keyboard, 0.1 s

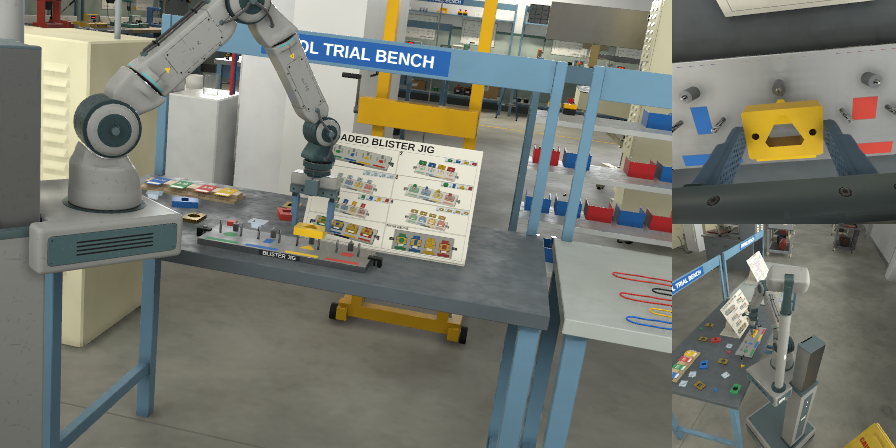R -4 506 1831, 0 100 0, 97 0 -22, 72. Base. Camera 1423, 3 26 96, 99 -11 0

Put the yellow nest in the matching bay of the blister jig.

> a1 x10
